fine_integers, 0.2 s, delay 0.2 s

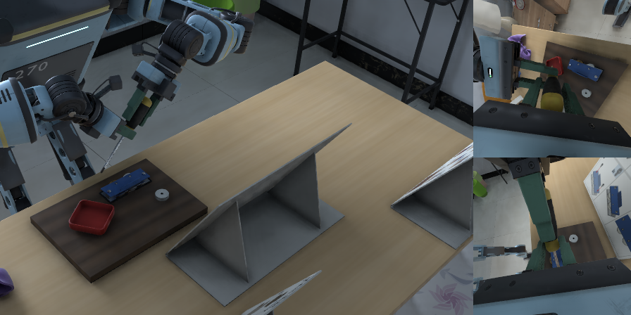R 460 -20 986, 0 70 -72, 100 0 0, 27. L 459 7 1010, 0 -67 -74, -2 74 -67, 40. Base. Camera 1439 -730 1895, -52 58 -63, 70 71 8
46006,-2034,98592,-17653,-17762,-7205,2662,45940,745,100986,285,-29238,11316,3994,0,0,0

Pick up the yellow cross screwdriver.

46002,-2041,98612,-17651,-17758,-7208,5462,45938,754,101002,285,-29235,11320,0,-19,21,0
